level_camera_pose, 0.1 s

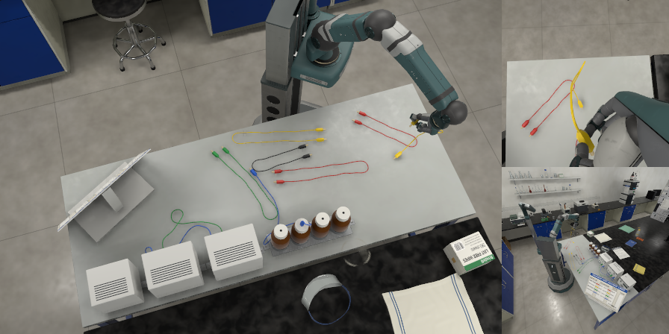R 517 1622 894, -66 59 47, 56 80 -21, 3, tips 18 34 107, 18 59 108, 6 45 62. Base. Camera 1943, -3 91 41, 100 3 0
R629906474434559547556580479003t500500500i500500500m500500500 B500500500

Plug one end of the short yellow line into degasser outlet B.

R627898473430565529567574496000t500509496i502490495m500500501
